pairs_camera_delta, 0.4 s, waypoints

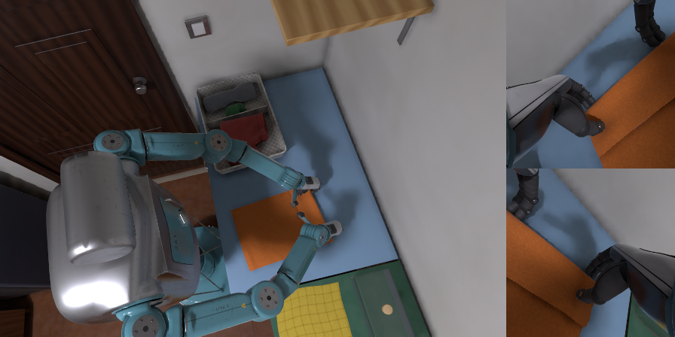R 286 250 1191, -2 40 92, 95 -28 14, 40, tips 15 19 125, 21 74 125, 4 74 125. L 222 97 1259, -3 40 91, -95 28 -16, 41, tips 15 -19 124, 21 -74 125, 4 -75 125. Base. Camera 2044, -7 -37 -93

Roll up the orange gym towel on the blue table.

R: position x=+0 y=+2 z=+6 rotation rx=+0.0 ry=+0.1 rz=+0.0 grip=-1 thumb thumb_x=+0 thumb_y=+0 thumb_z=+0 | L: position x=+0 y=+2 z=+6 rotation rx=+0.1 ry=+0.1 rz=-0.1 grip=+1 thumb thumb_x=+0 thumb_y=+0 thumb_z=+0 | base forward=+0 left=+0 turn_left=+0.0
